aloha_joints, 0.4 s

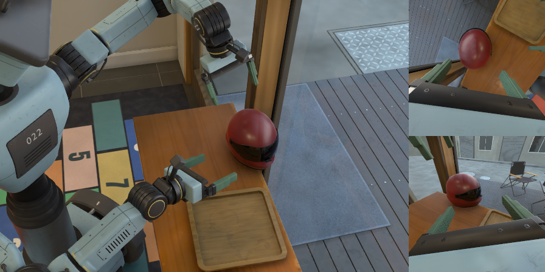R joints 60 5 -70 90 -130 25 -6, 473 228 863, 32 93 -18, 93 -27 26, 110. L joints -36 105 58 111 -84 90 0, 416 415 959, 34 5 -94, -51 -83 -23, 110. Torso joints 93. Camera 838 -452 1794, -35 59 -73, 85 52 2
[-0.622, 1.833, 1.007, 1.940, -1.470, 1.569, 0.000, 1.00, 1.054, 0.094, -1.224, 1.565, -2.274, 0.435, -0.097, 1.00, 0.093]

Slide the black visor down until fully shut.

done
